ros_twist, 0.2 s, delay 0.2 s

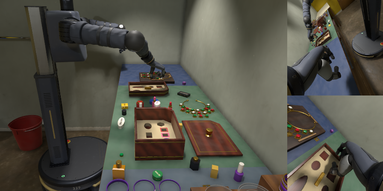R 574 -104 864, 5 1 -100, 100 7 5, 16, tips 17 25 106, 17 69 108, 7 44 75, -10 40 66, -22 39 59. L 406 393 938, -1 -5 -100, 10 99 -5, 16, tips 17 -25 106, 17 -69 107, 6 -43 74, -10 -40 66, -22 -39 60. Base. Camera 144 -1320 1290, 24 89 -39, 97 -26 2

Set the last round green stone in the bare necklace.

right_twist: {linear: {x: -0.136, y: -0.239, z: 0.046}, angular: {x: -0.01, y: -0.02, z: -0.67}}
right_gripper: {position: 0.016}
right_thumb: {thumb_x: 0.000, thumb_y: 0.000, thumb_z: 0.000}
right_index: {index_x: 0.000, index_y: 0.000, index_z: 0.000}
right_middle: {middle_x: 0.000, middle_y: 0.000, middle_z: 0.000}
right_ring: {ring_x: 0.000, ring_y: 0.000, ring_z: 0.000}
right_little: {little_x: 0.000, little_y: 0.000, little_z: 0.000}
left_twist: {linear: {x: 0.000, y: 0.000, z: 0.000}, angular: {x: 0.00, y: 0.00, z: 0.00}}
left_gripper: {position: 0.016}
left_thumb: {thumb_x: 0.000, thumb_y: 0.000, thumb_z: 0.000}
left_index: {index_x: 0.000, index_y: 0.000, index_z: 0.000}
left_middle: {middle_x: 0.000, middle_y: 0.000, middle_z: 0.000}
left_ring: {ring_x: 0.000, ring_y: 0.000, ring_z: 0.000}
left_little: {little_x: 0.000, little_y: 0.000, little_z: 0.000}
cmd_vel: {linear: {x: 0.000, y: 0.000}, angular: {z: 0.00}}
